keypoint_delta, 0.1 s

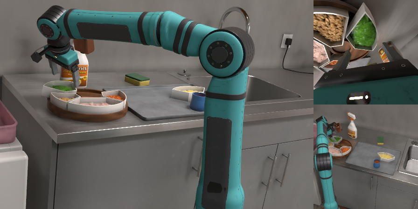R -258 413 1430, 12 88 47, -83 -17 53, 94. Camera 511, 4 31 95, 99 -14 0

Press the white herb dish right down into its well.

R500501500500500500500500500
